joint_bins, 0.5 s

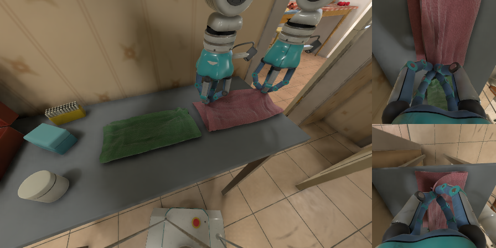R joints 64 46 -74 86 78 -76 -101, 495 -229 854, 0 1 -100, -89 45 1, 2, tips 0 1 121, 13 0 121, 0 16 120, -13 0 120. L joints 86 7 -93 66 -89 69 -41, 437 -52 856, 0 0 -100, -45 -89 0, 0, tips 0 8 120, 13 0 119, 0 -5 119, -12 0 119. Torso joints 488. Base. Head 2 50. Camera 153 3 1077, 64 2 -77, 3 -100 0

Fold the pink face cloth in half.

126 111 126 99 125 135 118 0 128 114 138 141 128 140 128 138 137 116 128 138 118 120 126 99 128 124 105 0 128 140 135 139 128 137 128 113 140 117 128 137 128 128 128 128 128 128
